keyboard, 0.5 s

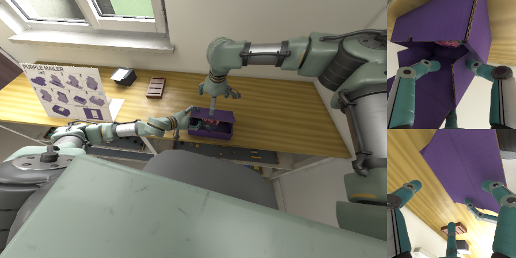R 89 439 412, 3 98 19, -93 10 -34, 118, tips 0 -67 147, 58 34 146, -58 34 146. L 13 547 395, 68 49 55, -71 62 32, 56, tips 0 37 146, 27 -16 146, -33 -20 146. Base. Head 15 59. Camera 663, 0 86 51, 100 0 0

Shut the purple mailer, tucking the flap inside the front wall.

R> a1 f4 s4 L> thumb 0 2 1 index 5 -2 1 middle -4 -3 2
